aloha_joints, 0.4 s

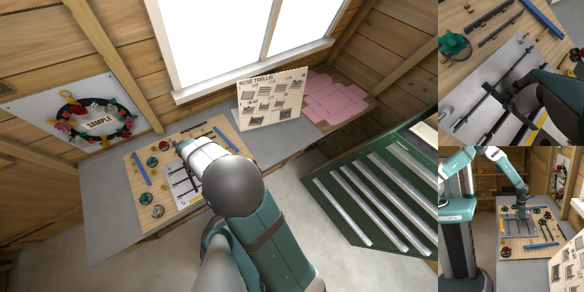R joints -100 46 97 40 97, -64 503 850, -59 -8 -80, 80 1 -59, 0, tips 15 38 124, 24 53 125, 5 54 125. Torso joints 654. Base. Head 63 63. Camera -31 230 1585, 21 41 -89, 89 -45 0
[-1.752, 0.800, 1.698, 0.706, 1.700, 0.00, 0.015, 0.038, 0.124, 0.024, 0.053, 0.125, 0.005, 0.054, 0.125, 0.654, 0.000, 0.000, 0.000, 1.099, 1.098]

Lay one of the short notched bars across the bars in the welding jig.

[-1.753, 0.801, 1.697, 0.707, 1.700, 0.16, 0.014, 0.031, 0.124, 0.024, 0.062, 0.125, 0.006, 0.061, 0.125, 0.654, 0.000, 0.000, 0.000, 1.098, 1.098]
